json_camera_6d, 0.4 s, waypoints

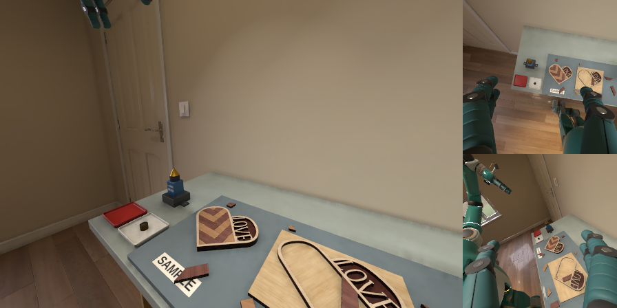R 260 -143 86, -74 11 67, 67 22 71, 126, tips 0 -75 146, 12 74 147, -12 74 147. L -212 -275 289, 19 81 55, 88 10 -46, 126, tips 0 75 145, 12 -74 147, -12 -74 147. Base. Head 38 12. Camera 289, 0 -98 -22
{"right": {"position": [0.260, -0.143, 0.086], "rotation": [0.068, -0.970, 0.233, 0.671, 0.217, 0.709], "gripper": 0.126, "thumb": [0.000, -0.075, 0.146], "index": [0.012, 0.074, 0.147], "middle": [-0.012, 0.074, 0.147]}, "left": {"position": [-0.212, -0.275, 0.289], "rotation": [0.427, -0.576, 0.697, 0.883, 0.102, -0.458], "gripper": 0.126, "thumb": [0.000, 0.075, 0.145], "index": [0.012, -0.074, 0.147], "middle": [-0.012, -0.074, 0.147]}, "base": [0.000, 0.000, 0.000], "head": [0.656, 0.216]}

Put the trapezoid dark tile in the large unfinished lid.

{"right": {"position": [0.259, -0.143, 0.085], "rotation": [0.059, -0.971, 0.231, 0.670, 0.210, 0.712], "gripper": 0.126, "thumb": [0.000, -0.075, 0.146], "index": [0.012, 0.074, 0.147], "middle": [-0.012, 0.074, 0.147]}, "left": {"position": [-0.212, -0.276, 0.288], "rotation": [0.427, -0.576, 0.697, 0.883, 0.102, -0.457], "gripper": 0.126, "thumb": [0.000, 0.075, 0.145], "index": [0.012, -0.074, 0.147], "middle": [-0.012, -0.074, 0.147]}, "base": [0.015, 0.035, 0.036], "head": [0.656, 0.216]}
